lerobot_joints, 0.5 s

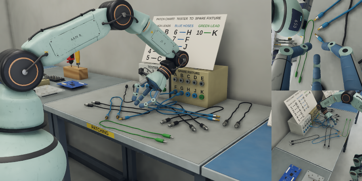R joints 9 54 66 7 103 5, 420 -44 65, -75 22 -62, 60 -18 -78, 27, tips 0 -21 146, 18 11 147, -19 11 146. Torso joints 272. Base. Camera -370 -846 415, 67 69 -26, 71 -70 -4
{"j1.pos": 8.9, "j2.pos": 54.2, "j3.pos": 66.5, "j4.pos": 6.8, "j5.pos": 102.5, "j6.pos": 5.3, "grip.pos": 19, "thumb_x.pos": 0.0, "thumb_y.pos": -21.2, "thumb_z.pos": 146.5, "index_x.pos": 18.3, "index_y.pos": 10.7, "index_z.pos": 146.7, "middle_x.pos": -18.5, "middle_y.pos": 10.9, "middle_z.pos": 146.4, "t1.pos": 272.0, "forward.pos": 0.0, "left.pos": 0.0, "turn_left.pos": 0.0}

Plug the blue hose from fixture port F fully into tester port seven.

{"j1.pos": 7.6, "j2.pos": 51.2, "j3.pos": 79.1, "j4.pos": 6.5, "j5.pos": 93.0, "j6.pos": 4.2, "grip.pos": 14, "thumb_x.pos": 0.0, "thumb_y.pos": -19.1, "thumb_z.pos": 146.6, "index_x.pos": 16.6, "index_y.pos": 9.8, "index_z.pos": 146.9, "middle_x.pos": -16.9, "middle_y.pos": 9.7, "middle_z.pos": 147.1, "t1.pos": 272.0, "forward.pos": 0.1, "left.pos": 0.0, "turn_left.pos": 0.0}
